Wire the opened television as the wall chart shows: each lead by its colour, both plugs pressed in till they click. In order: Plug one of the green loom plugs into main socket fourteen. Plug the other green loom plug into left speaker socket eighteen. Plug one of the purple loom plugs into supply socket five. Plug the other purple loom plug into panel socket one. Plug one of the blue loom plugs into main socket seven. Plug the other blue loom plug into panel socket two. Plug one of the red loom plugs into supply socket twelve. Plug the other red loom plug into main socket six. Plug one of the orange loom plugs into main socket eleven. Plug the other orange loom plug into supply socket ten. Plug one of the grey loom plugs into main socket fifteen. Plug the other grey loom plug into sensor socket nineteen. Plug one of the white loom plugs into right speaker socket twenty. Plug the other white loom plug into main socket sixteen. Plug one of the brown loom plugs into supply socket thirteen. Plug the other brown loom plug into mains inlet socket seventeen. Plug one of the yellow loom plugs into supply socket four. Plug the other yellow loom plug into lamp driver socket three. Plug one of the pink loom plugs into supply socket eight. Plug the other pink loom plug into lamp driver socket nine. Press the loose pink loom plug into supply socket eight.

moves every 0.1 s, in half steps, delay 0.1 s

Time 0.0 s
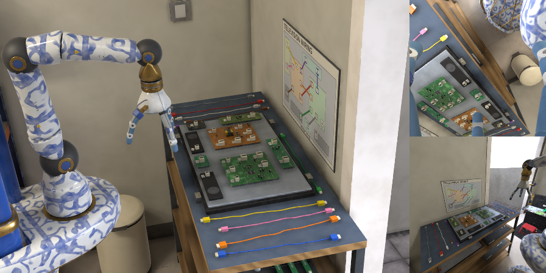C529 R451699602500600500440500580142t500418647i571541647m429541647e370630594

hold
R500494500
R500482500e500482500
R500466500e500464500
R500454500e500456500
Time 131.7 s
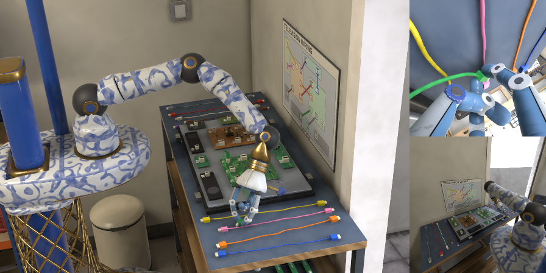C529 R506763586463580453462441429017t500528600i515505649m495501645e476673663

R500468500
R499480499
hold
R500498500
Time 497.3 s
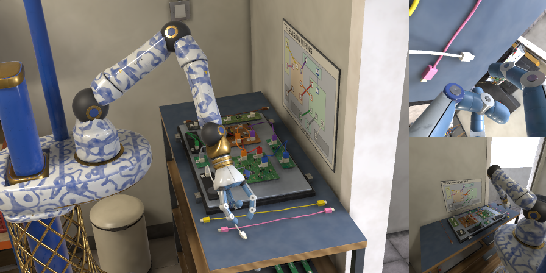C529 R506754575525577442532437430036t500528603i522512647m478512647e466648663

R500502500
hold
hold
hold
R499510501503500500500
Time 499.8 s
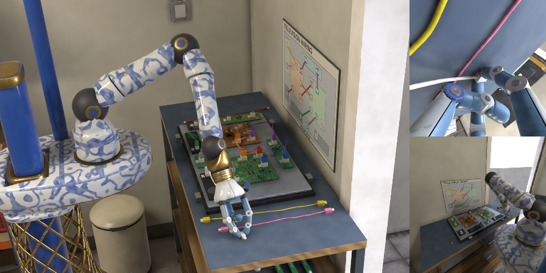C529 R505766575525579445531439427021t500528603i512506650m487507650e471658664

R500492500
R500478500e488470489
R500468500i491498496m510498496e484460485
R500468500i491500497e482460481
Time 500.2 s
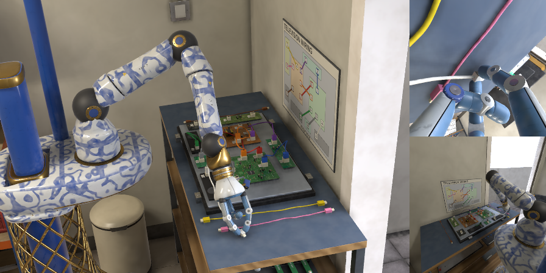C529 R505762575525580445532440427019t500528603i511503649m488503650e469653662

R499480499e488474486
R499494499e495490493
Re499498499
hold
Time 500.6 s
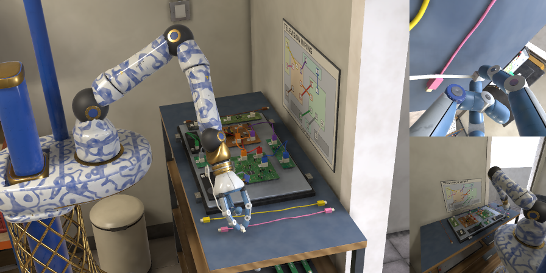C529 R505759575525580445532440427019t500528603i511503650m488504650e468650660

hold
R499488504504502501500
R498476509509502502500
R496456510516502504500
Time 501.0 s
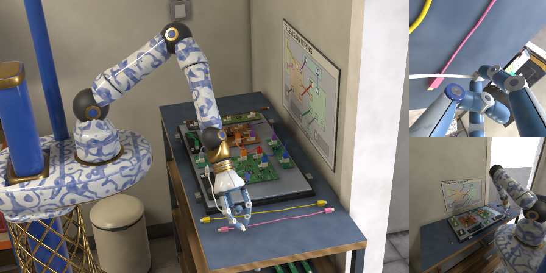C529 R505757576524581446531441425019t500528603i511503650m488504650e466647658

R498434517523502505500e394388340
R498408520527502506500e378408361
R497402527534502510500e386436396
R496416537542502511500e413464423
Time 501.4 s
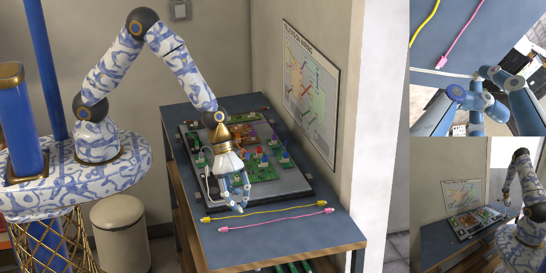C529 R505741580520589460532455417019t500528603i511503650m488504650e446626631

R496436545549504512500
R496456548553506513500
R497472554557504514500
R495480555557504514500
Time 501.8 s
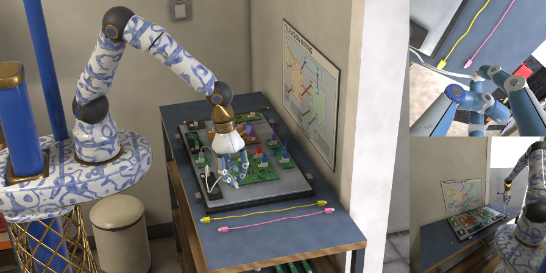C529 R503728592509600497532495405019t500528603i511504650m488504650e432622615

R495482555556506516500
R494490560557506517500
R494498563557506517500
R493508567556506519500
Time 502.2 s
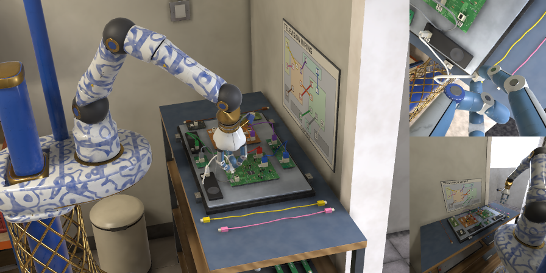C529 R501725606498593537526536410019t500528603i511504650m488504650e435628606

R493518570555504520500
R493530564547504516500e528558449
R494540557539504514500e523556454
R495546541529502510500
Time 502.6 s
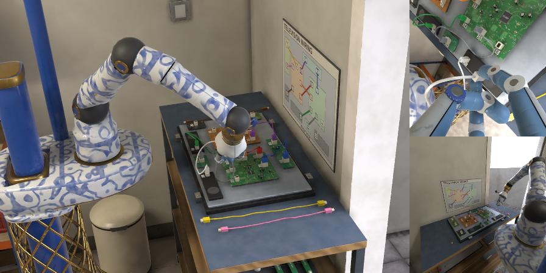C529 R500729620489576564518565426019t500528603i511504650m488504650e439636599

R496550529519502506500
R498548520510502504500
R499542513
R499530507503500500500
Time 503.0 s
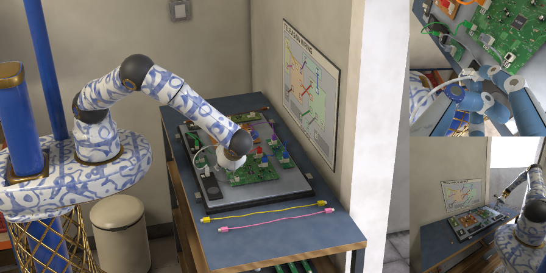C529 R499739626486567573514574434019t500528603i511504650m488504650e444646593

R499518504
hold
hold
hold
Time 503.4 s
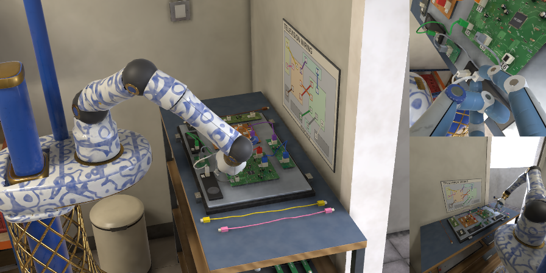C529 R499742627486567573514575435019t500528603i511504650m488504650e446649592

R500500500
hold
R507502501
R520504502497502500500
R533506503
R540508504497504500500
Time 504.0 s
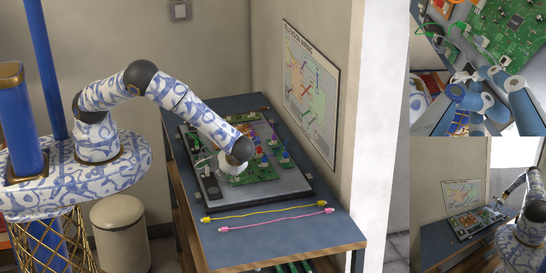C529 R501743627486567573513574434019t500528603i511504650m488504650e447650592

R533512506497504497500
R522514506497502497500
R507512504
R500510503
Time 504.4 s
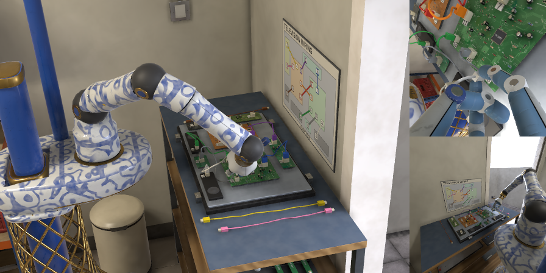C529 R508746628488569572513573433019t500528603i511504650m488504650e452654594

hold
hold
hold
hold
R497502500
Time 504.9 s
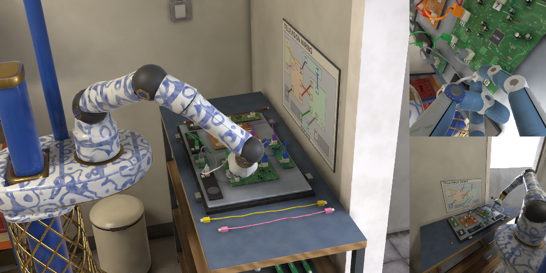C529 R508747628488569572513573432019t500528603i511504650m488504650e451654594

R496504502
R496506502
R496506502
R496504502
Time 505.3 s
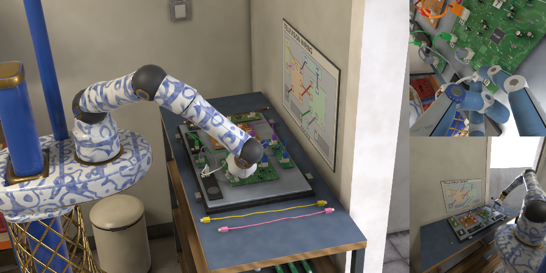C529 R507748629488569572513573432019t500528603i511504650m488504650e451654593

R496504502
R499506501
R500506500
R501506501
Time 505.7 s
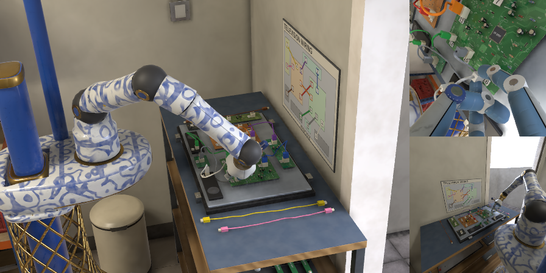C529 R507749629488569572513573432019t500528603i511502649m488503649e451654593

hold
hold
R499504501
hold
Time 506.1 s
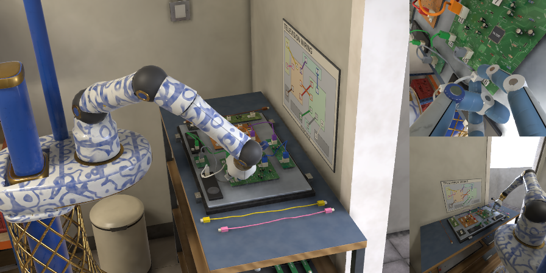C529 R507749629488569572513573432019t500528603i512501649m488502649e452654593

hold
hold
R500504503493500499500
R500504503484500496500
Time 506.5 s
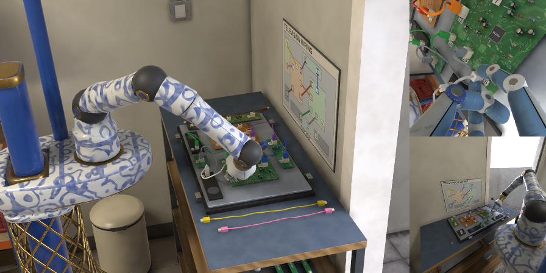C529 R507749629489569571513572432018t500528603i512501649m488502649e451654593

R497502506476500497500
R499502507466500496500
R499502507462498495500
R499502507460498493500
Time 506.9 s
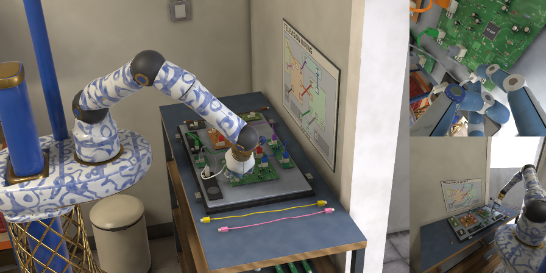C529 R507750629491583556515556419018t500528603i512501649m489502649e451646600

R499502507457500493500
R500502508457500493500
R500502508457498493500e497462571
R499504507457498493500
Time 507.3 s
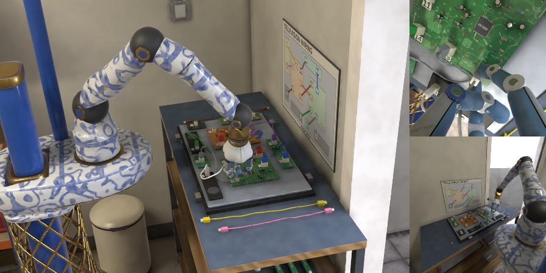C529 R507750630496597524518524405018t500528603i512501649m489502649e450633618

R499504507462500495500
R499504507467500494500
R499504504474498495500
R500502503483500498500
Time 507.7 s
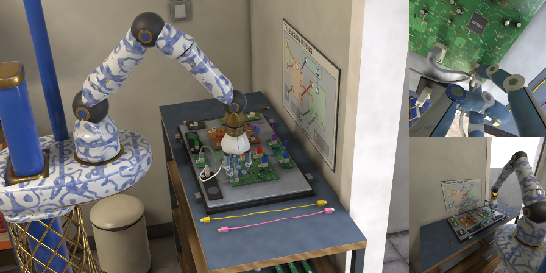C529 R506751631500600502519502402019t500528602i512501649m489502649e450629629

R500502500497500500500
R500502497507500501500
hold
hold
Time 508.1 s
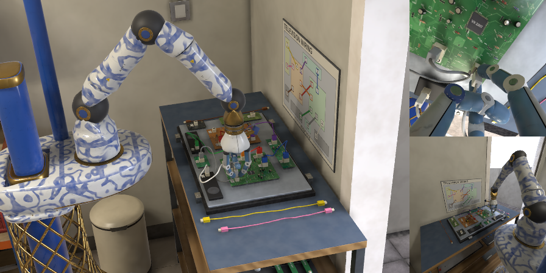C529 R506751630501600501519501402019t500528602i512501649m489503649e450629631

R500502500501500501500
hold
hold
Rt500496506
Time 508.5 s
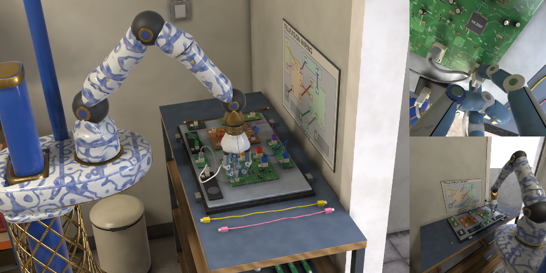C529 R506751630500600502519501402019t500528602i512501649m488503649e450629631

Rt500489518
Rt500490518
Rt500492514
Rt500496507
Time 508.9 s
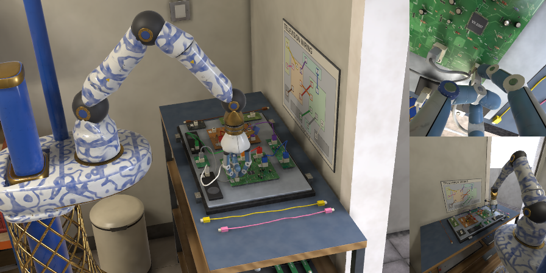C529 R506751631500600502519502402013t500519619i512501649m488502649e450629631

Rt500498505
Rt500498504
hold
hold
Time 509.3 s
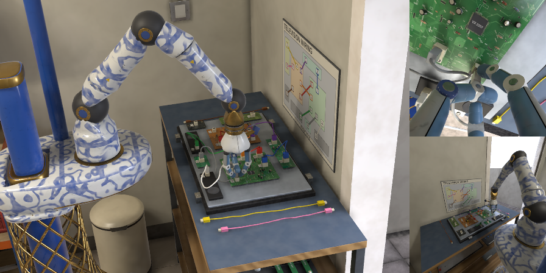C529 R506751631500600502519502402012t500518623i512501649m488502649e450629631

R500506500500504503500
R501508499497508506500
R501508499499510507500
R501510499500510506500
